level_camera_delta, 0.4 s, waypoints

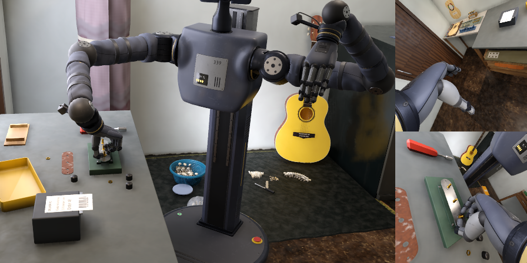R -253 704 1365, 1 100 0, 56 0 83, 6, tips 18 32 106, 18 63 108, 6 43 74, -10 40 66, -21 39 60. L 325 394 1216, 0 100 0, 45 0 89, 96, tips 15 12 123, 21 -106 124, 4 -106 125, -13 -107 122, -28 -104 102. Camera 740, 2 40 92, 100 -6 0

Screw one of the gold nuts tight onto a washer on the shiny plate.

R499500501500421501501t500499500i500500500m500500500r500501500l500500499 L500500500500500500500
